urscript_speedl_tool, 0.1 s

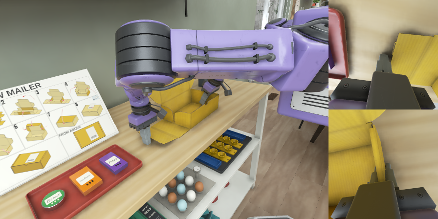R 165 400 896, -34 88 32, 68 0 73, 14. L -107 408 597, 0 100 0, 69 0 73, 0. Base. Camera 423, -4 43 90, 100 10 0

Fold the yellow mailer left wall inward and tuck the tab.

speedl(in_tool([0.000, 0.000, 0.000, 0.00, 0.00, 0.00]), a=5) # right
rq_move(232) # right
speedl(in_tool([0.001, 0.037, -0.029, -0.38, 0.03, 0.00]), a=5) # left
rq_move(254) # left
set_base([0.000, 0.000, 0.00])
